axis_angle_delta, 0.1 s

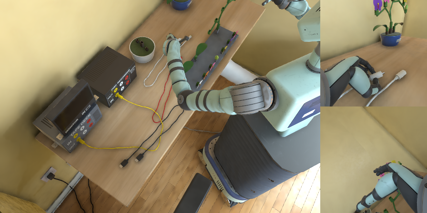R 490 -128 325, 7 99 12, 98 -9 19, 81, tips 13 -10 103, 18 89 104, 3 90 105. L 638 184 17, 12 -63 -77, -98 -19 0, 3, tips 14 -26 90, 17 -47 92, 6 -36 57. Base. Camera -211 701 1182, 41 -20 -89, -44 -90 0

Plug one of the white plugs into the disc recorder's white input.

right position: -0.1 0.0 0.0; rotation: -0.22 -0.96 -0.19 0.1
left position: 0.0 -0.1 1.9; rotation: -0.61 -0.47 -0.64 0.1; gripper: 0.0; thumb: 0.1 -0.4 -0.1; index: 0.0 0.5 -0.2; middle: 0.0 0.0 -0.3
base: 0.0 0.0 0.0
